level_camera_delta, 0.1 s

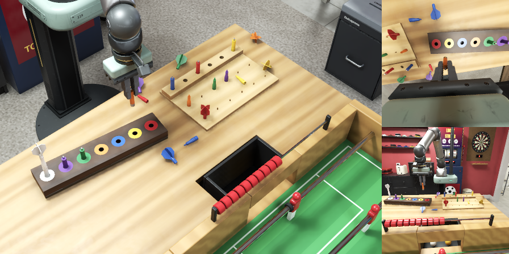R -136 974 953, 0 100 1, -80 0 -59, 10. Base. Camera 1130, 1 76 65, 100 -1 0

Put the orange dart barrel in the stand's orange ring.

R460513456499502501490 B500500500
